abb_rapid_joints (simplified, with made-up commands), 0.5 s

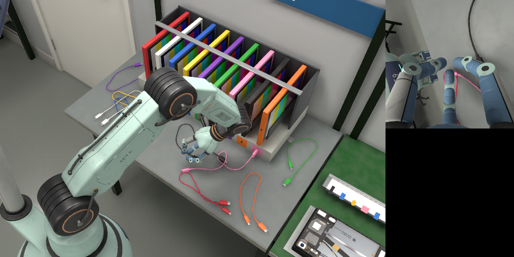R joints 16 47 90 -154 -71 -155, 418 -29 62, -37 51 -77, 39 -67 -63, 13, tips 0 -14 147, 13 7 146, -13 7 147. Torso joints 281. Base. Camera -185 -526 1205, 48 38 -79, 61 -79 -1
MoveAbsJ [16.2,46.9,90.1,-154.0,-71.1,-154.6], v10, fine, tool0;
g_MoveTo 13.3;
Set_thumb [0.0,-14.5,146.5];
Set_index [12.8,7.3,146.3];
Set_middle [-13.1,7.1,146.6];
Set_torso [280.8];
Set_base [0.0,0.0,0.0];

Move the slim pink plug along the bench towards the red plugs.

MoveAbsJ [18.1,52.3,82.8,-160.1,-78.8,-165.7], v80, fine, tool0;
g_MoveTo 13.2;
Set_thumb [0.0,-15.1,146.6];
Set_index [12.8,7.1,146.4];
Set_middle [-13.0,6.9,146.6];
